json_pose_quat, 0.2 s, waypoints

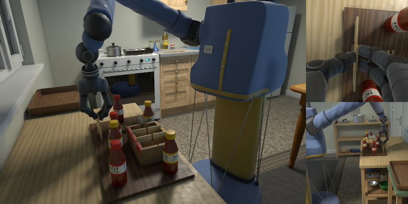R 805 -115 105, -11 -19 -97, -95 31 4, 0, tips 0 -11 175, 15 9 177, -15 9 177. Base. Camera 1108 639 443, -58 -74 -35, -78 63 -3
{"arm": {"position": [0.805, -0.115, 0.105], "rotation": [0.102, 0.587, -0.802, 0.047], "gripper": 0.000, "thumb": [0.000, -0.011, 0.175], "index": [0.015, 0.009, 0.177], "middle": [-0.015, 0.009, 0.177]}, "base": [0.000, 0.000, 0.000]}

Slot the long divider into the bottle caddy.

{"arm": {"position": [0.805, -0.115, 0.127], "thumb": [0.000, 0.005, 0.168], "index": [0.015, -0.004, 0.171], "middle": [-0.015, -0.004, 0.171]}}
